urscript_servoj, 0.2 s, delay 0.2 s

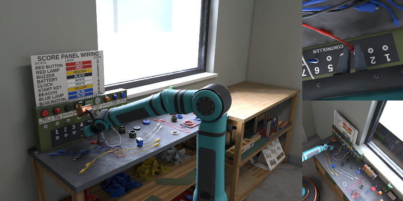R joints -20 -3 117 -27 16 31, 738 215 919, 78 15 -61, -19 98 0, 11. Camera -524 739 1508, 76 -58 -28, -61 -80 1
servoj([-0.3457, -0.0559, 2.0407, -0.4714, 0.2719, 0.5453])
rq_move(230)

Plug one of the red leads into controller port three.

servoj([-0.3636, -0.0363, 2.0777, -1.2941, 0.1820, 1.3900])
rq_move(255)
